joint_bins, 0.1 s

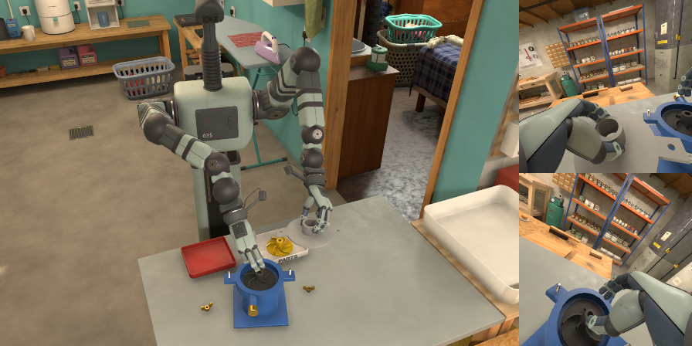R joints 111 -1 57 57 39 -2 -11, 689 39 183, 10 34 -94, 99 -8 8, 38, tips 13 14 105, 20 64 105, 5 65 106, -8 34 55. L joints 145 10 0 113 -5 22 31, 602 203 197, 38 -47 -80, -86 -50 -12, 36, tips 12 -15 105, 20 -63 105, 5 -64 105, -8 -35 47. Torso joints 738. Base. Camera 1525 -114 1043, -81 15 -57, 19 98 -1

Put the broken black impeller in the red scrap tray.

127 128 128 128 127 129 128 119 128 128 128 128 128 128 128 128 128 128 128 128 128 128 128 128 128 128 128 66 128 128 128 128 128 128 128 128 128 128 128 128 128 128 128 128
